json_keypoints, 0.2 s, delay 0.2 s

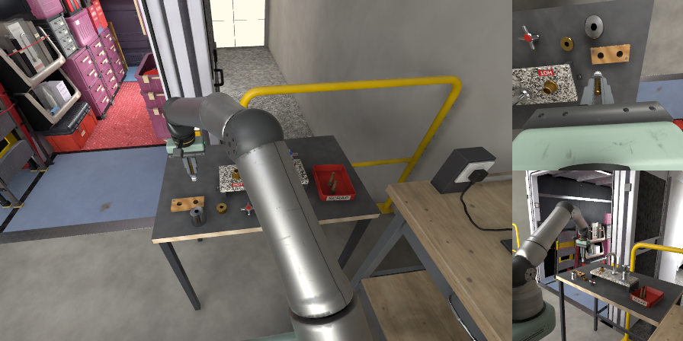R 637 266 162, 0 0 -100, 1 100 0, 10. Base. Head -8 44. Camera 13 138 736, 71 -11 -70, -15 -99 0
{"arm": {"points": [636.8, 266.3, 282.3, 636.7, 251.2, 162.3, 637.0, 281.6, 162.3]}, "base": [0.0, 0.0, 0.000], "head": [-0.147, 0.770]}

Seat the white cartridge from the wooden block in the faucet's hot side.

{"arm": {"points": [668.7, 159.9, 276.3, 668.4, 149.8, 156.4, 668.7, 169.8, 156.3]}, "base": [0.0, 0.2, 0.000]}
